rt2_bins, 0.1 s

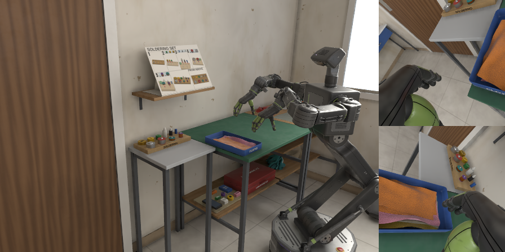R 420 -256 184, -1 0 -100, 99 14 -1, 96, tips 15 -12 123, 21 106 124, 4 106 125, -12 107 121, -27 103 103. L 398 41 182, 1 1 -100, -100 2 -1, 96, tips 15 12 123, 21 -106 124, 4 -106 125, -12 -107 122, -28 -102 103. Base. Camera 972 1560 711, -10 -95 -31, -99 11 0

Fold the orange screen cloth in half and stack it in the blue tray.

1 128 128 128 128 128 128 0 128 128 128 128 128 128 128 128 128 128 128 128 128 128 128 128 128 128 128 128 128 0 128 128 128 128 128 128 128 128 128 128 128 128 128 128 128 128 128 128
